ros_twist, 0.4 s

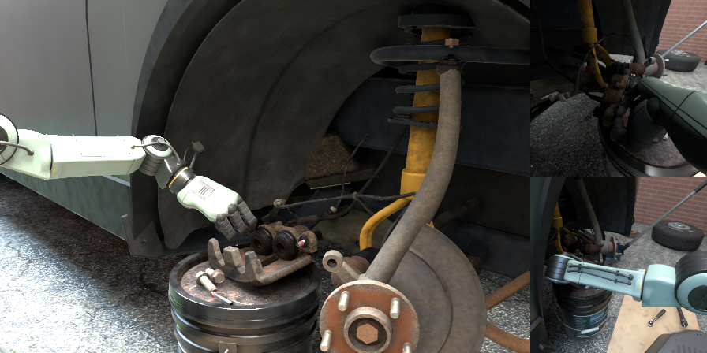R 724 -157 418, 53 -9 -84, -3 -100 9, 0, tips 23 45 129, 26 67 130, 8 53 80, -13 50 71. Camera -7 -1012 833, 66 71 -25, 73 -68 1

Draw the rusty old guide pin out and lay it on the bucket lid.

twist: {linear: {x: -0.017, y: 0.001, z: -0.001}, angular: {x: 0.00, y: 0.00, z: 0.00}}
gripper: {position: 0.000}
thumb: {thumb_x: 0.000, thumb_y: 0.007, thumb_z: -0.004}
index: {index_x: 0.000, index_y: -0.006, index_z: -0.002}
middle: {middle_x: 0.000, middle_y: 0.002, middle_z: -0.002}
ring: {ring_x: 0.000, ring_y: 0.000, ring_z: 0.000}
